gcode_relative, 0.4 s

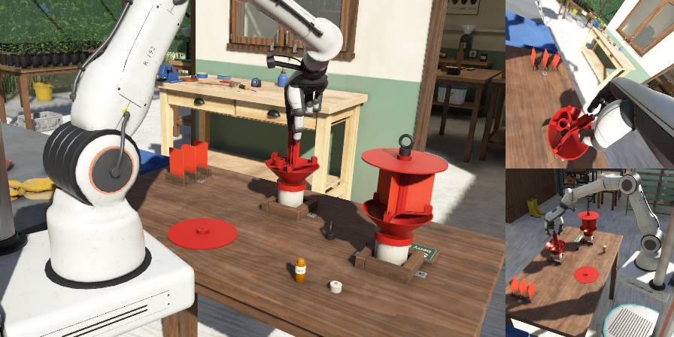R 694 204 1091, 4 3 -100, 53 85 5, 28, tips 21 32 176, 22 101 178, 9 62 105, -14 57 93, -30 55 84. Base. Camera -193 -709 1392, 60 74 -31, 78 -62 4

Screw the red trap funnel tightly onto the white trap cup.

G91 G1 X-0.5 Y0.6 Z-0.2 A-0.2 B0.2 C31.7 S27.3
